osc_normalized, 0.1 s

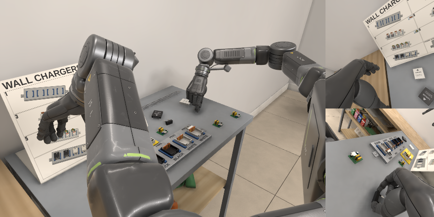R 471 -377 20, 0 0 -100, -2 100 0, 14, tips 15 25 124, 15 65 126, 7 44 68, -9 40 61, -21 39 55. L 567 238 209, 0 0 -100, -100 0 0, 96, tips 15 12 123, 21 -106 124, 4 -106 125, -13 -107 122, -28 -104 102. Base. Camera 232 551 525, 35 -80 -48, -91 -42 3

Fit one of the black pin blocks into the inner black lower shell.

[0.002, 0.046, 0.084, 0.008, 0.000, -0.014, 1.00, 0.000, 0.000, 0.000, 0.000, 0.000, 0.000, 0.000, 0.000, -0.009, -0.003, 0.003, -0.006, 0.000, 0.000, 0.000, 0.000, 0.000, 0.000, 0.000, 0.000, 0.000, -1.00, 0.000, 0.000, 0.000, 0.000, 0.000, 0.000, 0.000, 0.000, 0.000, 0.000, 0.000, 0.000, 0.000, 0.000, 0.000, 0.000, 0.000, 0.000]
